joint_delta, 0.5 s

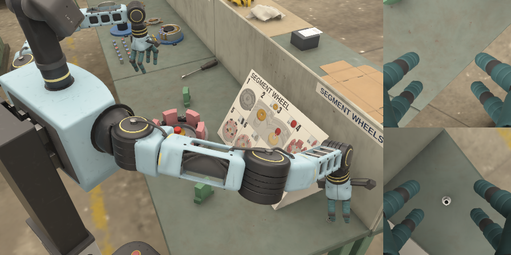R joints 82 70 -108 67 -97 59 -19, 484 -588 75, 10 -24 -97, -93 -38 0, 56, tips 19 -36 131, 19 36 131, -19 36 131, -19 -36 131. L joints 100 54 -99 92 96 -89 49, 514 277 247, 0 0 -100, -98 -19 0, 58, tips 19 37 131, 19 -37 131, -19 -37 131, -19 37 131. Torso joints 773. Base. Camera -199 -697 919, 53 55 -65, 68 -73 -7

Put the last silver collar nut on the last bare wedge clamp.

R469471496464512477527467t500515500i500484500m500483500r500516500 L500500500500500500500499t500500500i500500500m500499500r500500500 B500500500
